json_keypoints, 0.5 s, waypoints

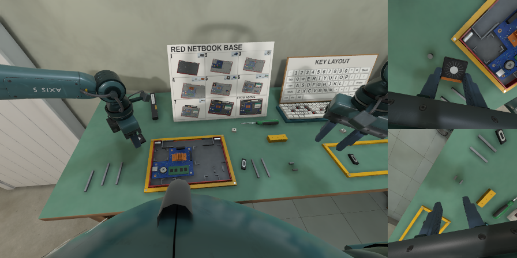R 325 -392 974, 0 0 -100, 66 75 0, 39. L 448 169 887, 1 0 -100, -85 -52 -1, 41. Base. Head -5 48. Camera 108 -7 1300, 67 -6 -74, -9 -100 0
{"right": {"points": [325.3, -392.4, 1094.4, 305.8, -414.7, 974.3, 345.1, -370.2, 974.4]}, "left": {"points": [447.5, 168.5, 1007.0, 422.1, 153.2, 886.8, 474.4, 184.9, 887.2]}, "base": [0.0, 0.0, 0.000], "head": [-0.085, 0.837]}

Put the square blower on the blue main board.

{"right": {"points": [325.1, -392.5, 1094.4, 305.7, -414.7, 974.3, 345.0, -370.2, 974.4]}, "left": {"points": [418.0, 99.5, 986.2, 391.0, 98.4, 866.0, 446.8, 98.8, 866.4]}, "base": [-0.1, -0.1, 0.000]}
